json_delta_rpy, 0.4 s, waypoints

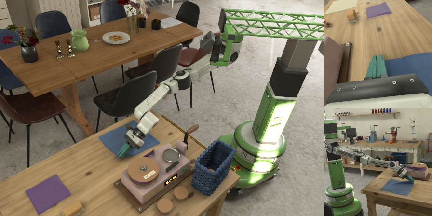R 906 633 895, 60 55 -58, 68 -73 0, 4. Camera 712 1565 1966, 0 -78 -63, -100 -5 5

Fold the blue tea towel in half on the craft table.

{"arm": {"position": {"x": 0.7, "y": 1.9, "z": -11.5}, "rotation": {"roll": 0.3, "pitch": -0.1, "yaw": -0.3}, "grip": 0.23}}
